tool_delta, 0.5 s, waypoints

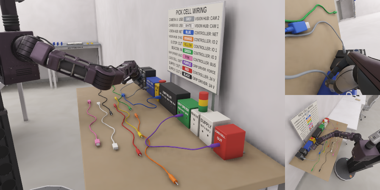R -9 374 1331, 56 81 17, -28 0 96, 0, tips 13 32 104, 14 46 104, 5 37 62, -8 34 55, -18 33 49. Base. Camera 417, -1 30 95, 100 2 0

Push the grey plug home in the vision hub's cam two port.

R498502501500500500501t501514494i502487494m500500496r500500496l501501496 B500500500
